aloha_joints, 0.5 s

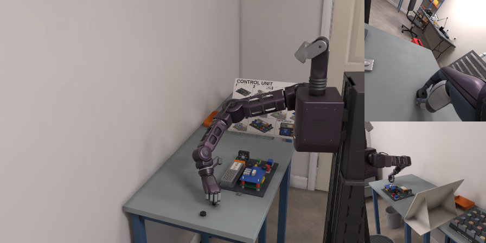R joints 80 1 -112 66 130 -48 -75, 436 147 13, 1 0 -100, -49 87 0, 10, tips 13 23 104, 13 54 105, 5 37 61, -9 34 55, -18 33 49. Torso joints 652. Base. Camera 288 1503 992, 17 -90 -41, -98 -17 -5
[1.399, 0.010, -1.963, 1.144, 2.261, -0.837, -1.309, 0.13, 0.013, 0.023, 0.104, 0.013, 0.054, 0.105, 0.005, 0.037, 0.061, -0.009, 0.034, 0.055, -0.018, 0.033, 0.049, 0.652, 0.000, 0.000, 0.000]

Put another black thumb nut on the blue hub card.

[1.530, 0.128, -1.967, 1.404, 2.285, -0.879, -1.314, 0.00, 0.014, 0.035, 0.101, 0.015, 0.043, 0.101, 0.005, 0.037, 0.056, -0.009, 0.034, 0.051, -0.017, 0.033, 0.045, 0.652, 0.000, 0.000, 0.000]
